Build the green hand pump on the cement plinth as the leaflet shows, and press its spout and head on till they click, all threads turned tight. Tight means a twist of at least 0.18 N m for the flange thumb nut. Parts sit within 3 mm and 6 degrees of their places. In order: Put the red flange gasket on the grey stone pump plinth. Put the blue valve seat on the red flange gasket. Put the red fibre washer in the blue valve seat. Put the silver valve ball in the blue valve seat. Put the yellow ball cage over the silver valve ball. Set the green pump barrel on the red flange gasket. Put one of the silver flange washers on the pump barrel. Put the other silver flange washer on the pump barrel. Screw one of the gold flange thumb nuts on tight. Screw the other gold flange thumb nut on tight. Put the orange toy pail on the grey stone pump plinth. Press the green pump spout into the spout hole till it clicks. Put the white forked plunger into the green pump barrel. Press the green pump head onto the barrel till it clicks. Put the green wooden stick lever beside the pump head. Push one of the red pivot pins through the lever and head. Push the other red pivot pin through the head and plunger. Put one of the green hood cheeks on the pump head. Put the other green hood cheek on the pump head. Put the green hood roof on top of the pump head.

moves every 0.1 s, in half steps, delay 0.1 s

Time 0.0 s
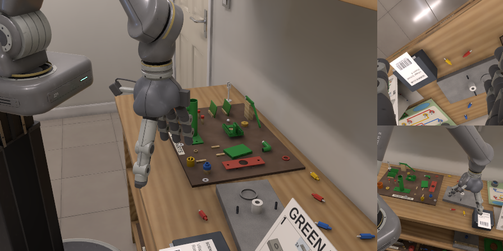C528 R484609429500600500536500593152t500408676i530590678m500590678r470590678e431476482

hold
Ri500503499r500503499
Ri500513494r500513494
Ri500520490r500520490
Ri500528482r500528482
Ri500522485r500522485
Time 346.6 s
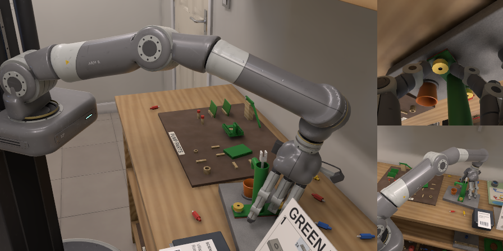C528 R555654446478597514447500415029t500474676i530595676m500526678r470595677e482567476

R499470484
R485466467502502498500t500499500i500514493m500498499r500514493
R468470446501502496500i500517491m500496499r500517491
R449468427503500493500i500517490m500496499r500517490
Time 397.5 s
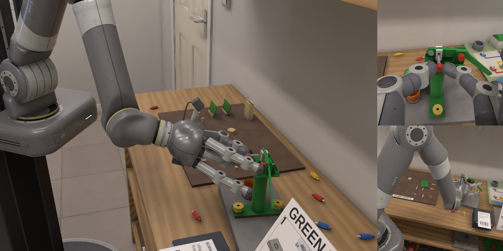C528 R531620444596528501501499400007t500483676i530598676m500513678r470598675e436511474

R515500503
R515500501
R515500501
R515500501
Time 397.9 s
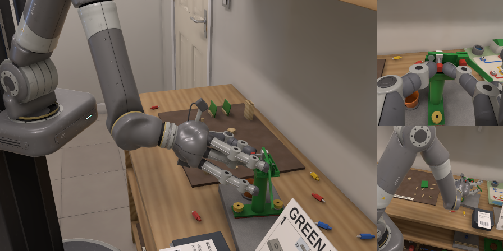C528 R534620444596527501501498400007t500483676i530598676m500513678r470598675e438512474

R515500501
hold
hold
hold
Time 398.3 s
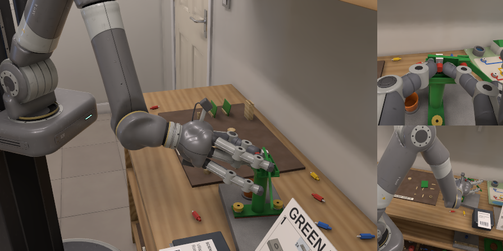C528 R536620444596527501501498400007t500483676i530598676m500513678r470598675e438512474

hold
Rt500506498i500501499m500491497
Rt500502499i500500499m500497499
Rt500499500i500500501m500501500
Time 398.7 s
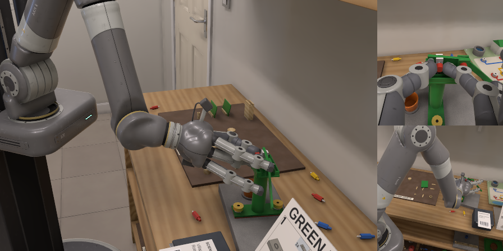C528 R536620444596527501501498400007t500483676i530598675m500514679r470598675e438512474

Rt500498500i500500501m500502500
Rt500496500i500499501m500503499
Rt500496500
Rt500496500i500498500
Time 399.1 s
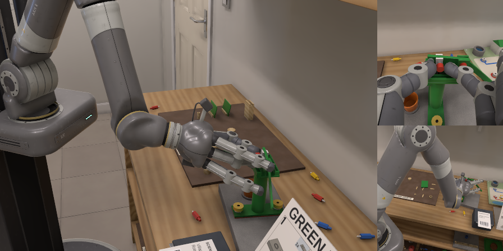C528 R536619444596527501501498400013t500480675i530594678m500517678r470598675e438512474

Rt500499500i500511494m500503500r500509495
Ri500521487m500502500r500515491
R487500499i500529481r500516490
R476498501i500521485r500514490
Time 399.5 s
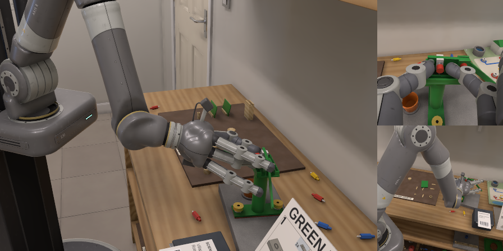C528 R535620444596527501501498400017t500479675i530607671m500519678r470610668e438512474

R473498508i500513490r500512491
R479500517i500506495r500510492
R492500518i500506495
R501500516i500505495r500503497
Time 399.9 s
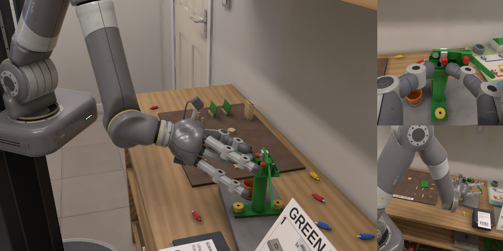C528 R531619447596527500501498400017t500479675i530621660m500519678r470623659e436510475

R508500508
R511500504i500501499r500501499
R511500502i500505496r500504497
R506500501i500505496
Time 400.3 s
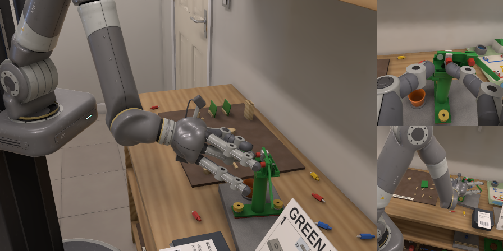C528 R533619448596527501501498400017t500479675i530622660m500519678r470622659e437511476

Ri500503497r500502498
hold
hold
R481498496i500503497
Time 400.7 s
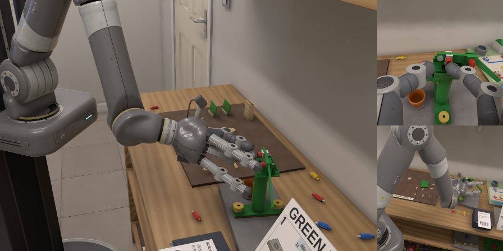C528 R533619448596527501501498400017t500479675i530622660m500519678r470625657e437511476

R461494490502502502500
R450486478510506508500
R448482466516508517500
R449476456522512524500
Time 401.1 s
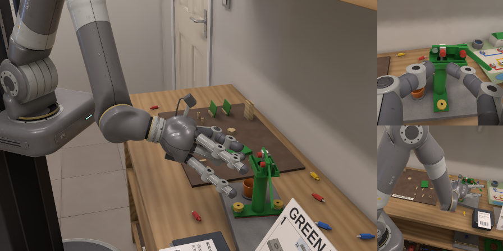C528 R523617444594533499497504400017t500479675i530622659m500519678r470625657e428506478

R451472451526518527500
R461470453524518527500
R478470456520518524500
R489470459519518522500
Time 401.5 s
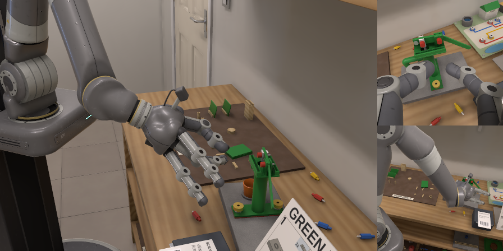C528 R515611433586551495482520404017t500479675i530622659m500519678r470625657e415500485

R496470464517518521500
R507470468514518519500
R517470474514518517500
R522472477512518516500
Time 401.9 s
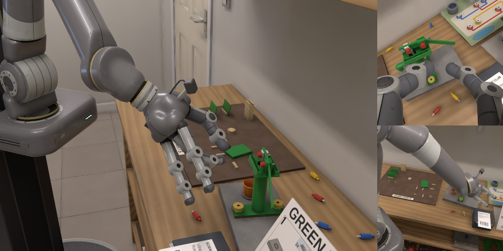C528 R516605426576564491466527410017t500479675i530622659m500519678r470625657e411498488

R524472476511518514500
R528474478511518514500
R533476481512518516500
R537478484510518516500e535506509
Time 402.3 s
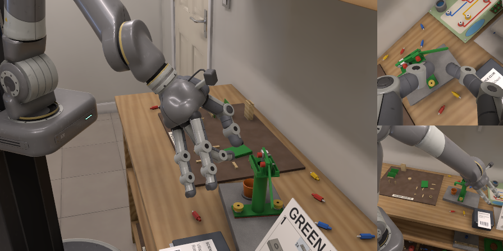C528 R522600421567573487452530418017t500479675i530622659m500519678r470625657e414499489

R538478486509520514500e544508515
R540484487510524516500e554512515
R544492486510528518500
R548502487511532520500t500495500m500505500
